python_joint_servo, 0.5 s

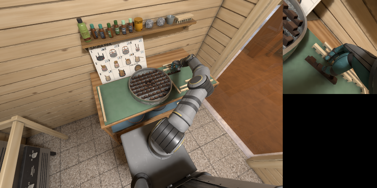R joints 67 73 44 52 -11 38 -53, 544 -386 65, 7 1 -100, 100 1 7, 20, tips 13 23 104, 21 56 106, 6 56 106. Torso joints 521. Base. Head -22 56. Camera 5 131 721, 51 -21 -83, -37 -93 0
arm.servo_j([1.166, 1.278, 0.772, 0.900, -0.194, 0.664, -0.932])
arm.gripper.move(0.020)
arm.move_thumb(0.013, 0.023, 0.104)
arm.move_index(0.021, 0.056, 0.106)
arm.move_middle(0.006, 0.056, 0.106)
torso.move(0.521)
base.move(0.000, 0.000, 0.000)
head.move(-0.383, 0.983)

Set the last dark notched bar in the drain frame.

arm.servo_j([1.162, 1.304, 0.770, 0.891, -0.196, 0.645, -0.945])
arm.move_thumb(0.012, 0.023, 0.104)
arm.move_middle(0.006, 0.055, 0.106)
